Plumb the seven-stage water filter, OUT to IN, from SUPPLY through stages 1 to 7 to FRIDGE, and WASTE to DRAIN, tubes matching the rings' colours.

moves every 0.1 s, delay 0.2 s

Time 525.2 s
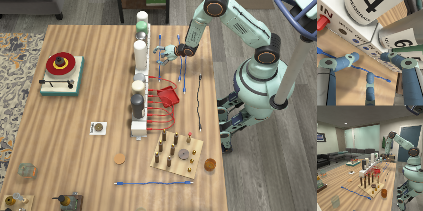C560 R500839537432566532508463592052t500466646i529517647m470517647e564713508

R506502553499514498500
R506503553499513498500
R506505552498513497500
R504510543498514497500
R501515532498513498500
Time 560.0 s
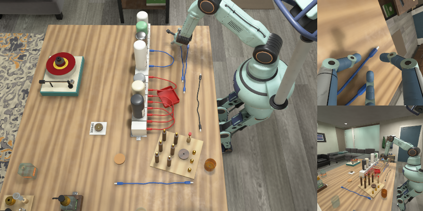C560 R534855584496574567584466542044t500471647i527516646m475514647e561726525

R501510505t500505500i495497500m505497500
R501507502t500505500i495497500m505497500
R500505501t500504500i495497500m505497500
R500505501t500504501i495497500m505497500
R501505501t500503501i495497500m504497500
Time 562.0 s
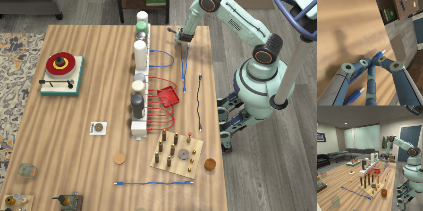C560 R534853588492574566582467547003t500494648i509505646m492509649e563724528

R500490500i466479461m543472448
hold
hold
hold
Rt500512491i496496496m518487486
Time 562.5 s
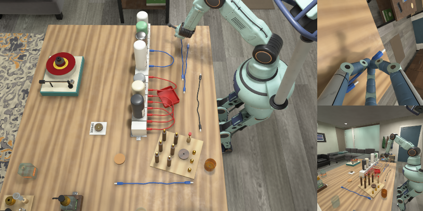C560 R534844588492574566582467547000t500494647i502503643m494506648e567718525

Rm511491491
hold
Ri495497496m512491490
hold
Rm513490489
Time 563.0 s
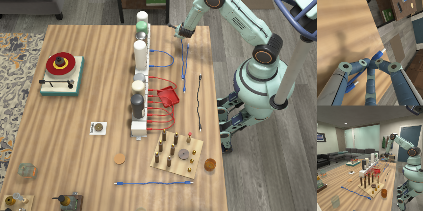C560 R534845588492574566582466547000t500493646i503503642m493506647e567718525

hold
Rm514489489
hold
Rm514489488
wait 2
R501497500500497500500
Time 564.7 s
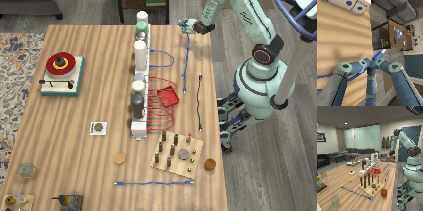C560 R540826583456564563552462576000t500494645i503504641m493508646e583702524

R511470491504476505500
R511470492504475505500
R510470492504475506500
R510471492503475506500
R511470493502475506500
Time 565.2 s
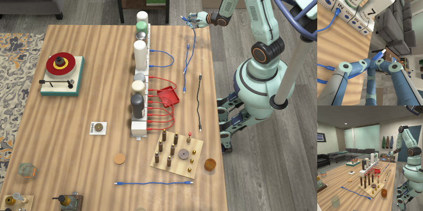C560 R545809577427554541519458589000t500494645i503504641m493508646e600692525

R511470494501476507500
R510470494501476507500
R508472494501475506500
R505475494500476505500
R496483496500477501500
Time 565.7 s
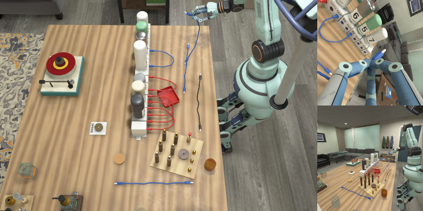C560 R550792572410543506484455588000t500494645i503503641m493508646e612688527

R486490497501477497500
R475500498503478493500
R467507499505479490500
R463510499506480488500
R461512499507481488500
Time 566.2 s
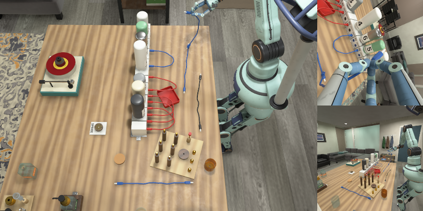C560 R546785568417545468448455572000t500494645i503503641m493508646e610691532

R463516496506485489500
R467521493505491489500
R471528487504500490500
R475535482502509490500
R479541479499516490500
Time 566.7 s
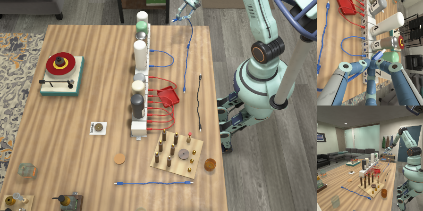C560 R527794565442565451420464547000t500494645i503503641m493508646e597699536

R481543477498519491500
R481544476497520491500
R482544476497521491500
R481544477496521491500
R481543477496520491500
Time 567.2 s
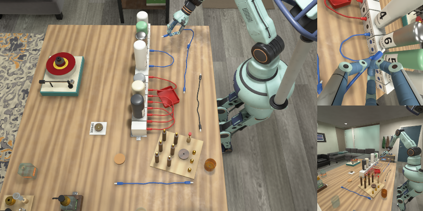C560 R515816554444575465430480568000t500494645i503503641m493508646e586703532

R482543478496519492500
R484542479496518493500
R487535483497513495500
R490530486498508497500
R493524490499504499500
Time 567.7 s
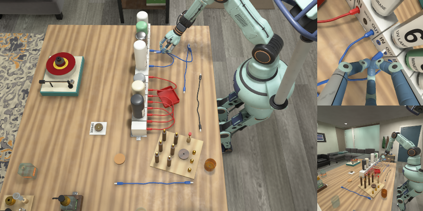C560 R506840542447582479457495590000t500494645i503503641m493508646e572713528

R496519494
R498512497
R499506498
R499502499
hold
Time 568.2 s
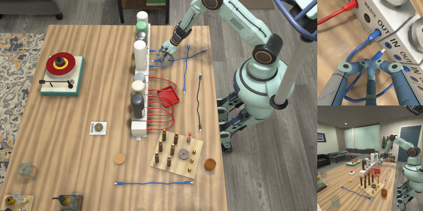C560 R502853537448583481464498593000t500494645i503503641m493508646e565721527

hold
hold
R498499500500500501500
R496498500501500502500
R496497500501500503500
R496497500500501503500
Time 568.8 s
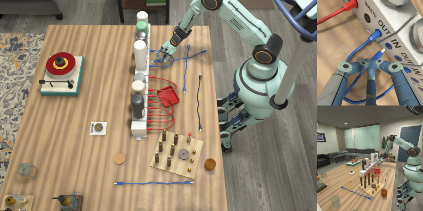C560 R502853537447583481464498593000t500494645i503503641m493508646e565722527

R496499500500501502500
R496502500
R495504501
R495504501
R496502501
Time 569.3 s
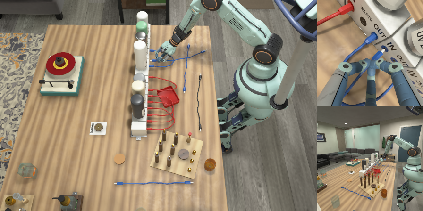C560 R500852537444581483465496594000t500494645i503503641m493508646e564722527

R496500500
R495498500500500501500
R495498499500501506500
R496500499501503512500
R497501500501504514500
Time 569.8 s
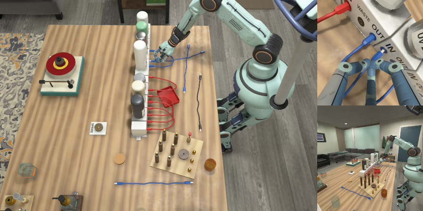C560 R498853537444581483465496594000t500494645i503503641m493508646e563724527

R496501501501504514500
R495500501501502509500
R493500501
R490500500
R489499500
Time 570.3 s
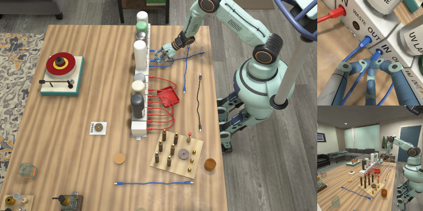C560 R497853537428568487472488595000t500493645i503504642m493507646e562727529

R488499500m515489488
R487499501
R486500501m516489487
R485500500m517490487
R485500500i494494496
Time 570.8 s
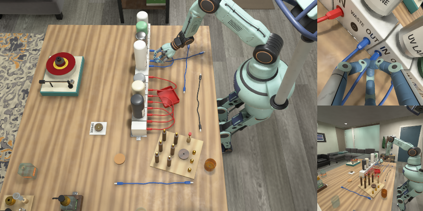C560 R495853538428568487472488595000t500493645i502503641m491505646e562727528

R483500500i494493496m518490487
R498501500500500500500i491490494m519490486
Ri490487492m520491486
R497503499i492491494
R497501499i496495496
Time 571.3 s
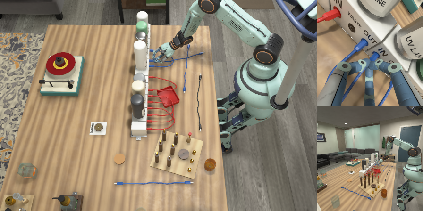C560 R494853538429569487471488595000t500492645i501503641m489504645e562727528

Ri497496497
hold
R498501499
R501501499
R502501500
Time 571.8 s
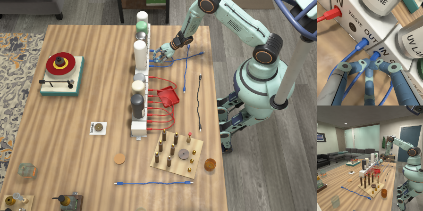C560 R494853538429569487472489595000t500493645i501503641m489504645e562728528

R503500500
hold
hold
hold
hold
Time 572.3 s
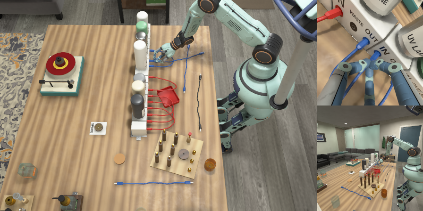C560 R495853538428569487472488595000t500493645i502504641m489504645e562727528

hold
R501501499t500494500i514505505m499503501
R500501499t500473501i524511505m482513502
R500500500t500466500i527513505m475517502
R500499500t500471500i521511503m474515501
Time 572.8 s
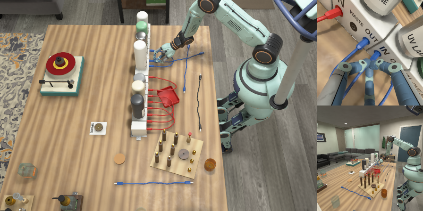C560 R495853538428568487472488595000t500493645i503504642m489504645e562727528

R500498501t500491500i510506501m490505500
R501496501t500501501i504502500m500499500
R502492501500502500500m504497500
R503487502500504500500t500502501
R506481503501509499500t500502500m502499500
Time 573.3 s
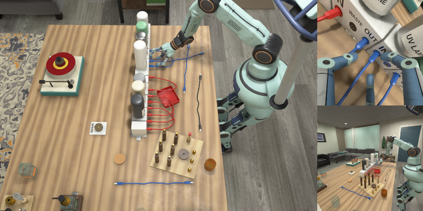C560 R495853538428569487472488595056t500463646i529517647m467519646e562727528

R508476506502515499500t500501500
R510475510502521500500
R513480515502524499500
R516487522502525499500
R518493528502526498500
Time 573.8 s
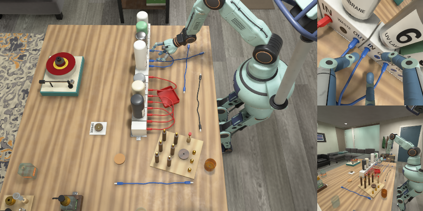C560 R498842541428569504493487599053t500466647i530517647m470517647e567716522

R518497531502527498500
R517499532502526498500
R517500533502526498500
R518500534502527498500
R518500533502526497500
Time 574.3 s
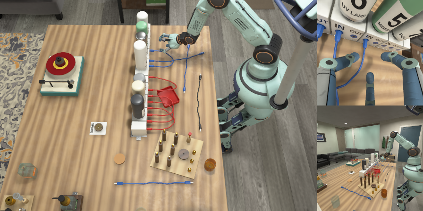C560 R508838557440571538538483591052t500466647i530517647m471517647e569711518

R518499532502526497500
R519499525501526497500
R521500516501526497500
R525500502500526497500
R527500490500527497500
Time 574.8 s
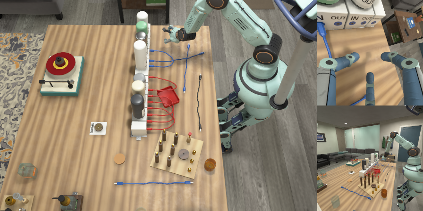C560 R519838574468572562575479563052t500466647i530517647m471517647e568712517

R529500482500527497500
R530501479499526497500
R531500479499526497500
R530500479499526497500
R530500478498526497500
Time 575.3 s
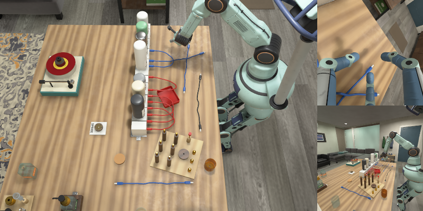C560 R535838569504573568595475521052t500466647i530517647m471517647e566712512

R529501479498526497500
R527503482498526498500
R524506486498527498500
R517511493498526498500
R512516497497525498500
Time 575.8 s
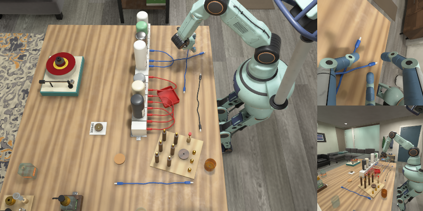C560 R552838557538574556593471476052t500466647i530517647m471517647e564713509

R507518501497523499500
R504517503498519500500
R502512503499513500500
R502507502499508500500
R501503500
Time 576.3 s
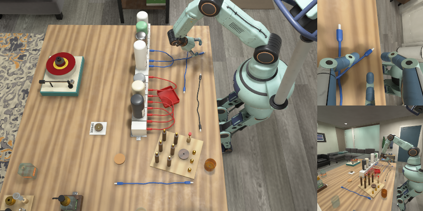C560 R559846555559575531573467440052t500466647i530517647m471517647e560722517

R500501500
hold
hold
R502505501t500505500i495497500m504497500
R504510502500500499500
